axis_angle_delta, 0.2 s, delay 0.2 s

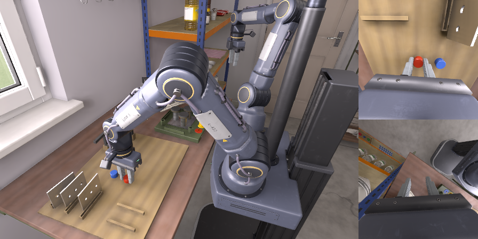R 191 -483 1114, 0 0 -100, -58 82 0, 40. L 445 265 891, 0 0 -100, 100 -10 0, 25. Base. Camera 112 713 1482, 26 -80 -54, -95 -31 2

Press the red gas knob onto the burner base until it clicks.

right position: 0.0 0.0 0.0
left position: -1.7 -3.6 3.6; rotation: 0.69 -0.04 -0.72 0.6; gripper: 0.0
base: 0.0 0.0 0.0
